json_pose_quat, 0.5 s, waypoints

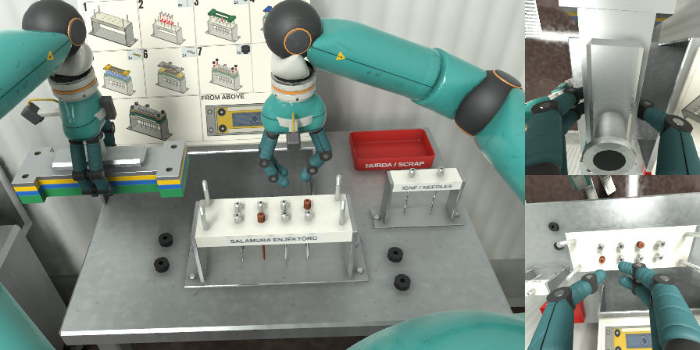R 485 -56 198, -1 0 -100, 36 93 0, 17, tips 0 -18 145, 12 16 146, -12 16 146. L 592 217 214, 0 0 -100, 94 -35 0, 51, tips 0 33 145, 12 -35 147, -12 -35 146. Base. Camera -24 165 692, 71 -24 -66, -36 -93 -5
{"right": {"position": [0.485, -0.056, 0.198], "rotation": [0.007, -0.181, -0.984, -0.001], "gripper": 0.017, "thumb": [0.000, -0.018, 0.145], "index": [0.012, 0.016, 0.146], "middle": [-0.012, 0.016, 0.146]}, "left": {"position": [0.592, 0.217, 0.214], "rotation": [0.000, 0.821, 0.571, 0.000], "gripper": 0.051, "thumb": [0.000, 0.033, 0.145], "index": [0.012, -0.035, 0.147], "middle": [-0.012, -0.035, 0.146]}, "base": [0.000, 0.000, 0.000]}

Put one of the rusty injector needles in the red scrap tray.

{"right": {"position": [0.484, -0.056, 0.199], "rotation": [0.006, -0.181, -0.984, -0.001], "index": [0.012, 0.017, 0.146], "middle": [-0.012, 0.017, 0.146]}, "left": {"position": [0.590, 0.216, 0.222], "gripper": 0.036, "thumb": [0.000, -0.009, 0.125], "index": [0.012, 0.001, 0.134], "middle": [-0.012, 0.000, 0.134]}}
